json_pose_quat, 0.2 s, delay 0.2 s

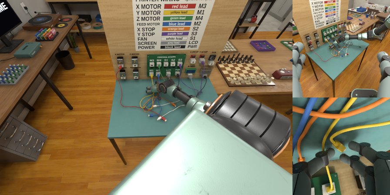R 561 -519 25, 68 -9 -73, 33 93 19, 15, tips 0 -20 146, 12 21 147, -12 4 144. L 430 127 554, 0 -96 -29, -100 0 0, 126, tips 0 75 145, 12 -74 147, -12 -74 147. Base. Camera 108 -52 746, 45 -42 -78, -68 -73 0
{"right": {"position": [0.561, -0.519, 0.025], "rotation": [0.366, 0.192, 0.910, 0.026], "gripper": 0.015, "thumb": [0.000, -0.020, 0.146], "index": [0.012, 0.021, 0.147], "middle": [-0.012, 0.004, 0.144]}, "left": {"position": [0.430, 0.127, 0.554], "rotation": [0.422, 0.569, -0.567, 0.420], "gripper": 0.126, "thumb": [0.000, 0.075, 0.145], "index": [0.012, -0.074, 0.147], "middle": [-0.012, -0.074, 0.147]}, "base": [0.000, 0.000, 0.000]}

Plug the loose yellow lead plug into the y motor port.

{"right": {"position": [0.559, -0.511, 0.023], "rotation": [0.366, 0.192, 0.910, 0.027], "gripper": 0.016, "thumb": [0.000, -0.021, 0.146]}, "left": {"rotation": [0.423, 0.569, -0.567, 0.420]}}
